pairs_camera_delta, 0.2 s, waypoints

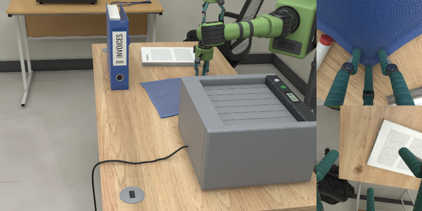R 254 -427 2067, -4 87 48, -58 37 -72, 102. L 207 -142 1985, -5 88 48, -100 -1 -8, 35. Camera 839, 4 -88 -48

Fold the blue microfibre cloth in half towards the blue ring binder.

R: position x=-2 y=+0 z=+1 rotation rx=-0.1 ry=+0.1 rz=-0.1 grip=+1 | L: position x=+1 y=+7 z=+5 rotation rx=+0.5 ry=+0.4 rz=-0.6 grip=-1
